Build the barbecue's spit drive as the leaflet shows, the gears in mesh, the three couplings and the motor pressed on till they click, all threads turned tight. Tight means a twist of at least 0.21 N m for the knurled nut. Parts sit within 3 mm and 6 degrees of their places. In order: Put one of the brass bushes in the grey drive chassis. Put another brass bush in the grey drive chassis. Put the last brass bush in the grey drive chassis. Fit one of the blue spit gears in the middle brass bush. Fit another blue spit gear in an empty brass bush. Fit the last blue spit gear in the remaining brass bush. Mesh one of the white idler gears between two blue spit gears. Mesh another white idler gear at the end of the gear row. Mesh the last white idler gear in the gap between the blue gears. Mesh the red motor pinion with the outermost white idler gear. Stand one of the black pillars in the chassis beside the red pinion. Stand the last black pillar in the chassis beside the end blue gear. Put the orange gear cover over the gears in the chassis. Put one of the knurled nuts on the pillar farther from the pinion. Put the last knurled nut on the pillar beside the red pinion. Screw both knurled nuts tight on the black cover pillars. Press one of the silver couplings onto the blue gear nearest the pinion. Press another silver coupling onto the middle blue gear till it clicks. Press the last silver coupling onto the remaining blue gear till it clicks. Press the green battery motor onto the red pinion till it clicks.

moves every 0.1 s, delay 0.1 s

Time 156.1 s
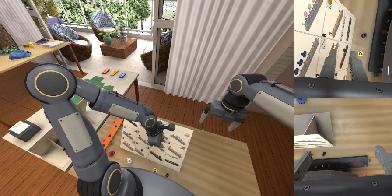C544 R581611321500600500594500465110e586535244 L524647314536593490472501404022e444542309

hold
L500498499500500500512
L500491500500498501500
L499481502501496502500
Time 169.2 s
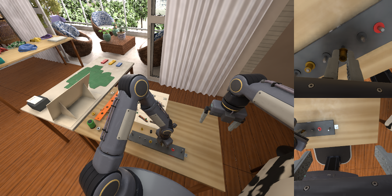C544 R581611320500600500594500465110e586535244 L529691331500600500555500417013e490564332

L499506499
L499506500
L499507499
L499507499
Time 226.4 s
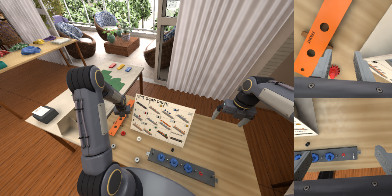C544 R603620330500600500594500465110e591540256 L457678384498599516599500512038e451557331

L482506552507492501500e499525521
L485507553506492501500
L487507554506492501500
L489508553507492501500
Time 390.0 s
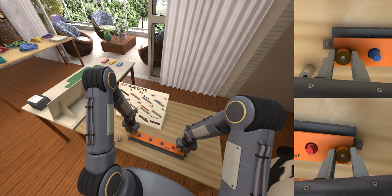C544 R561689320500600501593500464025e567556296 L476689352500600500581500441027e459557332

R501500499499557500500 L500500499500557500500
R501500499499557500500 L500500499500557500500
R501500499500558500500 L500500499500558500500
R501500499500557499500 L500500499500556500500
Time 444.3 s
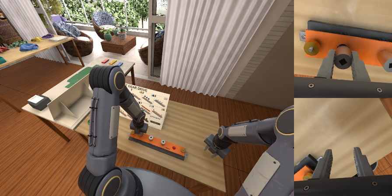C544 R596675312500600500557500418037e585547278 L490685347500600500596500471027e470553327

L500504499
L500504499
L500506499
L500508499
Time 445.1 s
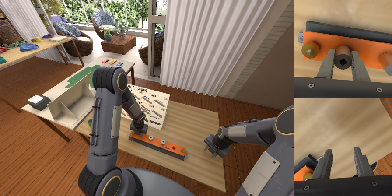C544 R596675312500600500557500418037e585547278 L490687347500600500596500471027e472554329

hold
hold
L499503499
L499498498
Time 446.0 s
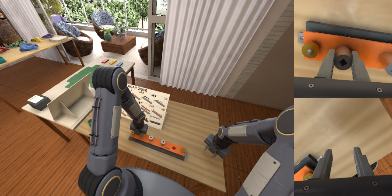C544 R596675312500600500557500418037e585547278 L490687346500600500596500471027e472554329

L500499499500500500509
hold
hold
hold
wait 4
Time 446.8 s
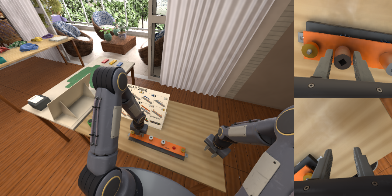C544 R596675312500600500557500418037e585547278 L490687346500600500596500471036e472554329

hold
L500491499e492495496
L499482499
L496477500
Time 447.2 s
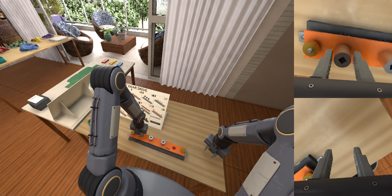C544 R596675312500600500557500418037e585547278 L490683346500600500596500471036e469552326

L491476502
L479479505
L467482509500500500532
L456486511
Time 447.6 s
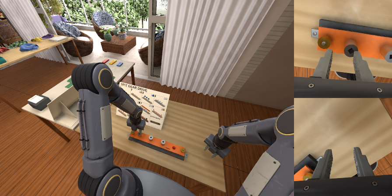C544 R596675312500600500557500418037e585547278 L482675349500600500596500471036e458547320

L450489513
L446492514
L447494514
L446496514
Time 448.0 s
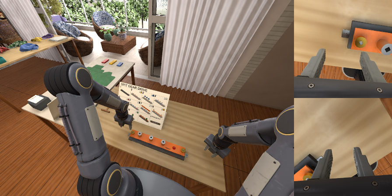C544 R596675312500600500557500418037e585547278 L460671355501600500596499471068e445546316

L447497514
L446498514
L447499514
L447500514
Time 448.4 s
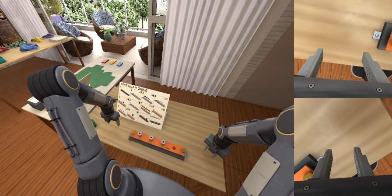C544 R596675312500600500557500418037e585547278 L438671361501600500596499471068e435548315

L447502514
L446503514
L448503513
L448504513
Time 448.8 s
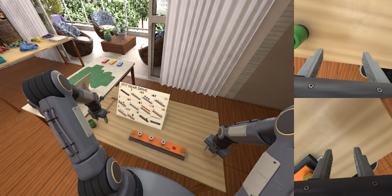C544 R596675312500600500557500418037e585547278 L416672367501600500596499471068e427554317

L448506513
L453508512
L461509510
L473510507
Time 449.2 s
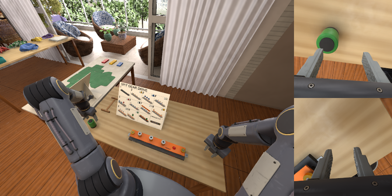C544 R596675312500600500557500418037e585547278 L396675372501600500596499471068e419563320

L483510504
L492506502
hold
hold
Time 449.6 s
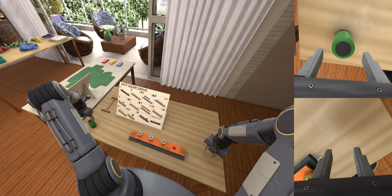C544 R596675312500600500557500418037e585547278 L391678374500600500596500471068e417567322

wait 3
L501498498
L502498498
hold
hold
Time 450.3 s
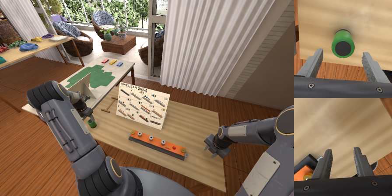C544 R596675312500600500557500418037e585547278 L392678374500600500596500471068e417566322

L500499499
L500501499
L500509499
L500518500
L501524499
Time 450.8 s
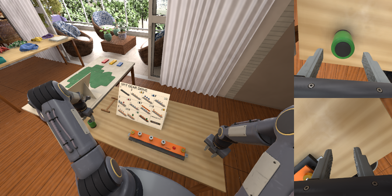C544 R596675312500600500557500418037e585547278 L392681374500600500596500471068e416569323

L501525499
L500524499
L500523499
L501517499
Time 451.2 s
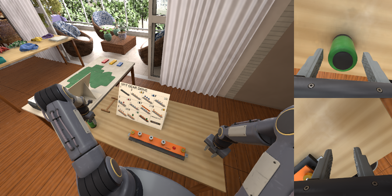C544 R596675312500600500557500418037e585547278 L392691374500600500596500471068e415575327

L501512499
hold
hold
hold
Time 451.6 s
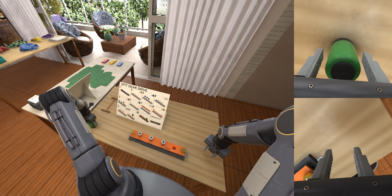C544 R596675312500600500557500418037e585547278 L392696374500600500596500471068e414578328

L501499499500500501460
L501499499500500501460
L501499499500500500460
L500499499
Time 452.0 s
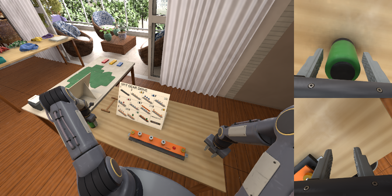C544 R596675312500600500557500418037e585547278 L392696374499600500596500471068e415578328

L500499499500500500460
L501499499500500500460
L501499499500500500490
L501499499500500500490
L501499499500500500490
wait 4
L501491499
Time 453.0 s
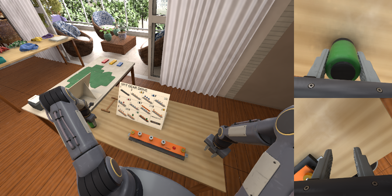C544 R596675312500600500557500418037e585547278 L392696374500600500596500472047e415578328

L503483498
L511477496
L521477492
L533477489
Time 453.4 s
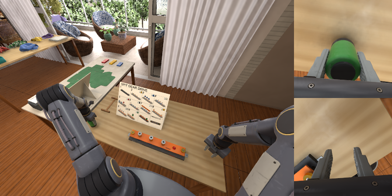C544 R596675312500600500557500418037e585547278 L396689372500600500596500471047e418571326

L542478486
L548481484
L552482483
L553484482
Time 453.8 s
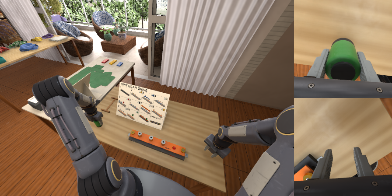C544 R596675312500600500557500418037e585547278 L415681367499600500596500471047e427559322

L553485482
L553486482
L554487482
L552489482
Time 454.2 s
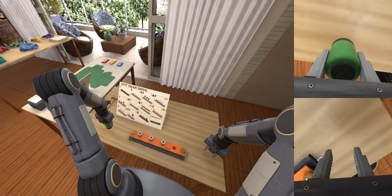C544 R596675312500600500557500418037e585547278 L437676360500600500596500471047e437550318

L553489482
L552490482
L553490482
L553491483e522493496
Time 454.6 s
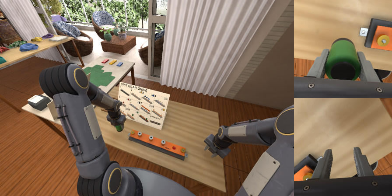C544 R596675312500600500557500418037e585547278 L459672352500600500596500472047e447545316

L553492483e523494497
L554492482e526495498
L553493482e528496498
L553494482e529498498
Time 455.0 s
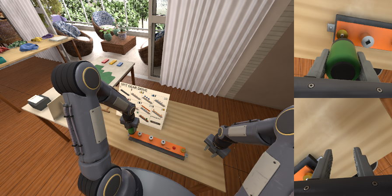C544 R596675312500600500557500418037e585547278 L482669346499600500596500471047e458543314

L553495482e531499498
L553495482e532500498
L552496483e533502498
L554498482e535504498
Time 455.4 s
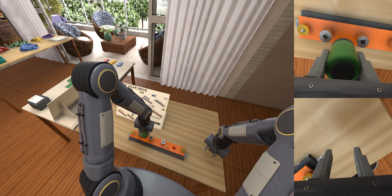C544 R596675312500600500557500418037e585547278 L504668338499600500596500472047e472542313

L554499482e536506498
L553500482e537507497
L552502483e537509496
L553506483e539513496
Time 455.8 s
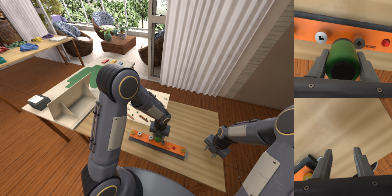C544 R596675312500600500557500418037e585547278 L527669331499600500596500472047e488545312

L550509484e538515497
L543513485e536517498
L534517488e532518499
L522518492e525517501
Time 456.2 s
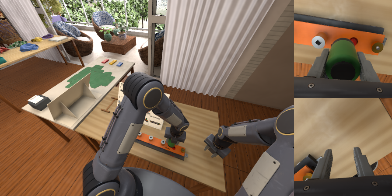C544 R596675312500600500557500418037e584547278 L545674325499600499596501471047e503552310

L511516496e517514502
L503509499e508508502
Le502503502
L499499499
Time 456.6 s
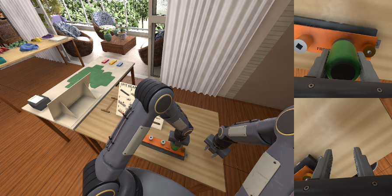C544 R596675312500600500557500418037e584547278 L548679324500600500596500472047e507555311

L499499499
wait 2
L498498500
L497499500
hold
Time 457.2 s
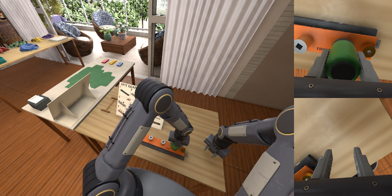C544 R596675312500600500557500418037e584547278 L548679324500600500596500471047e507555311

hold
hold
L500501500
L500504499
L499505499
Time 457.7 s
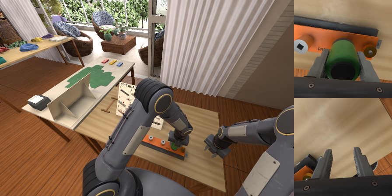C544 R596675312500600500557500418037e584547278 L548680325500600499596500471047e508556311

L499504500
L499503500
L499503499
hold
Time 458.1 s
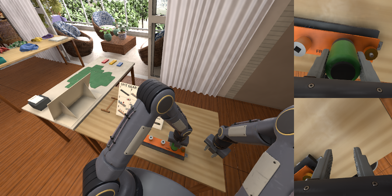C544 R596675312500600500557500418037e584547278 L548682325500600499596500471047e509557312

hold
hold
L499500500
L499501500
L499502500
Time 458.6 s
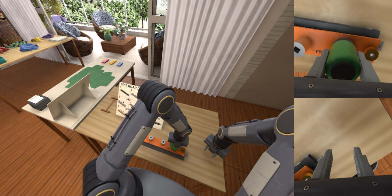C544 R596675312500600500557500418037e584547278 L548683325500600499596500471047e509558312

L499502499
L499503499
L499504499
L499505499
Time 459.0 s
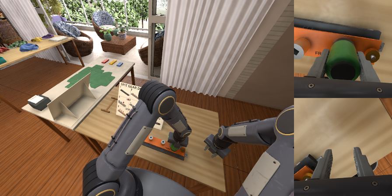C544 R596675312500600500557500418037e584547278 L548684325500600500596500471047e510558312

L499507499
L499508499
L499509499
L499509499
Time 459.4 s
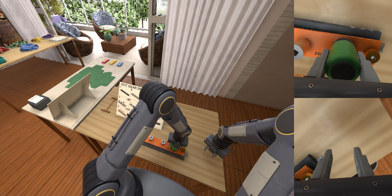C544 R596675312500600500557500418037e585547278 L548685325500600500596500471047e510559313

hold
L499505499
L499502499
L499498499
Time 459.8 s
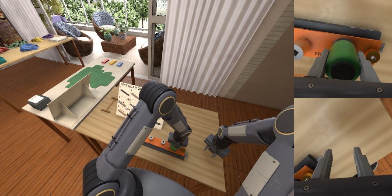C544 R596675312500600500557500418037e585547278 L548685325500600500596500471047e510559312

L499495499
hold
hold
L499496499
L499499499500500500510
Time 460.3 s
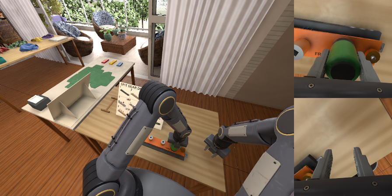C544 R596675312500600500557500418037e584547278 L548685325500600500596500471047e510558312

L499499499500500500509
hold
hold
hold
hold
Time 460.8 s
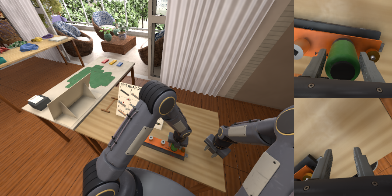C544 R596675312500600500557500418037e584547278 L548685325500600500596500471056e510558312

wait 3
L499492499
L499483499
L500472499
L499466499
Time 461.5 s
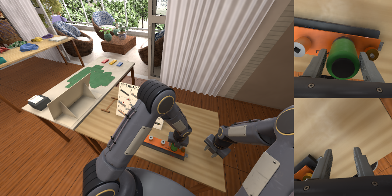C544 R596675312500600500557500418037e584547278 L548680325500600500596500472056e507555310

L496463501
L491465503
L481466506
L472468509500500501540
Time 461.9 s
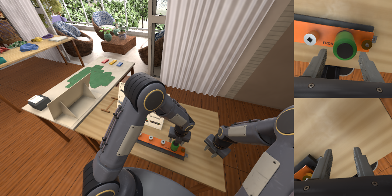C544 R596675312500600500557500418037e584547278 L546665326500600500596500471056e496546307

L468472511500500501540
L470480510500500500540
L475488508500500500540
L483495505500500500535
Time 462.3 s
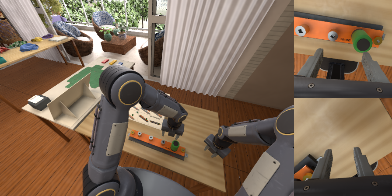C544 R596675312500600500557500418037e585547278 L534655330500600500596500471082e483541306

L491498503
hold
hold
L499500499
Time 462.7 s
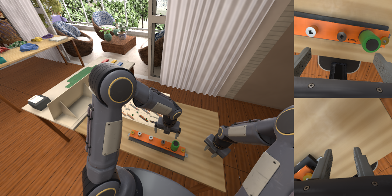C544 R596675312500600500557500418037e585547278 L531654331500600500596500471110e481540306

hold
hold
hold
hold
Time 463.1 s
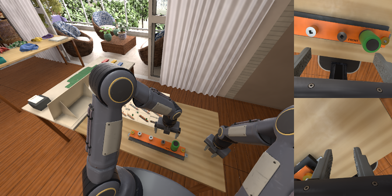C544 R596675312500600500557500418037e585547278 L531655331500600500596500471110e481540306

hold
hold
hold
hold
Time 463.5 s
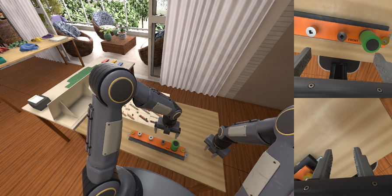C544 R596675312500600500557500418037e585547278 L531655331500600500596500471110e481540306

done
